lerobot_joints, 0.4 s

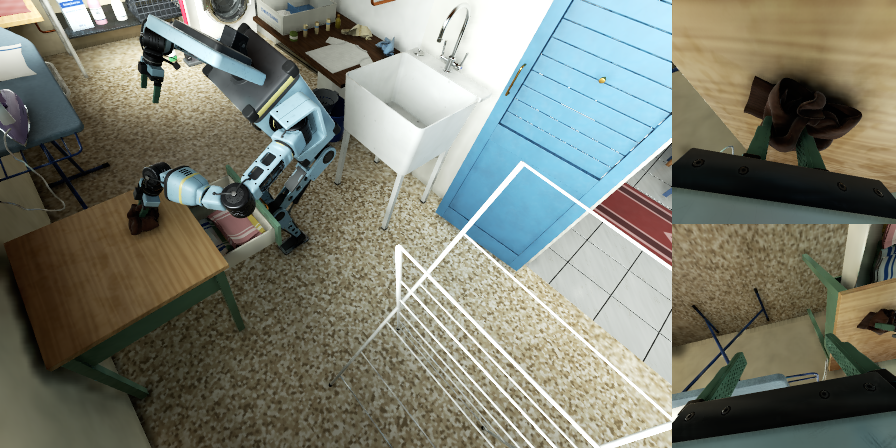R joints 117 76 -52 140 91 -100 62, 406 -316 962, 41 0 -91, 0 100 0, 110. L joints 106 23 -81 88 51 -66 57, 652 48 750, 49 -21 -85, 23 97 -11, 31. Torso joints 292. Base. Camera 645 1052 1806, -43 -40 -81, -77 62 10
{"right_j1.pos": 116.5, "right_j2.pos": 75.7, "right_j3.pos": -51.5, "right_j4.pos": 140.1, "right_j5.pos": 90.6, "right_j6.pos": -100.2, "right_j7.pos": 61.9, "right_grip.pos": 100, "left_j1.pos": 106.2, "left_j2.pos": 22.8, "left_j3.pos": -81.4, "left_j4.pos": 87.5, "left_j5.pos": 51.3, "left_j6.pos": -66.4, "left_j7.pos": 56.6, "left_grip.pos": 28, "t1.pos": 291.9, "forward.pos": 0.0, "left.pos": 0.0, "turn_left.pos": 0.0}

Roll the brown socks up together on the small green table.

{"right_j1.pos": 116.5, "right_j2.pos": 75.7, "right_j3.pos": -51.5, "right_j4.pos": 140.1, "right_j5.pos": 90.6, "right_j6.pos": -100.2, "right_j7.pos": 61.9, "right_grip.pos": 100, "left_j1.pos": 106.2, "left_j2.pos": 22.6, "left_j3.pos": -81.6, "left_j4.pos": 87.5, "left_j5.pos": 50.9, "left_j6.pos": -66.5, "left_j7.pos": 56.8, "left_grip.pos": 21, "t1.pos": 291.9, "forward.pos": 0.0, "left.pos": 0.0, "turn_left.pos": 0.0}
